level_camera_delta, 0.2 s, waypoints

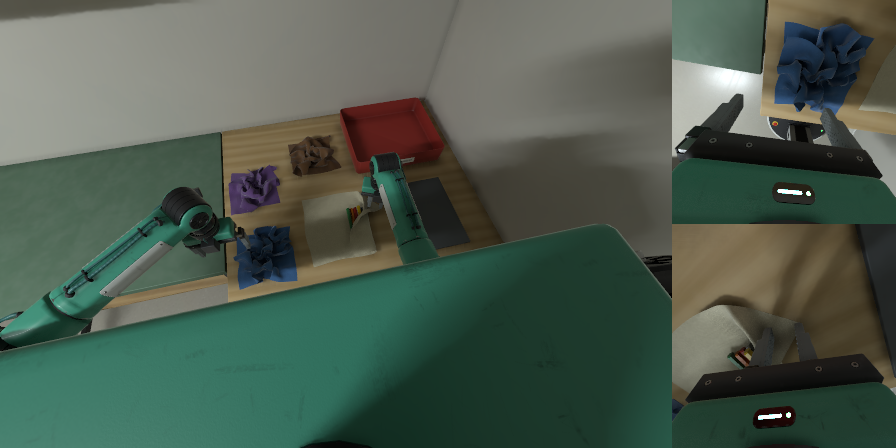R 143 811 502, -1 100 0, 98 0 -19, 30. L -302 672 274, -1 100 0, 98 1 21, 110. Base. Head -12 62. Camera 832, 0 89 46, 100 0 0

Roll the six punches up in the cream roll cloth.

R501506500500500500500 L500500500 B500500500
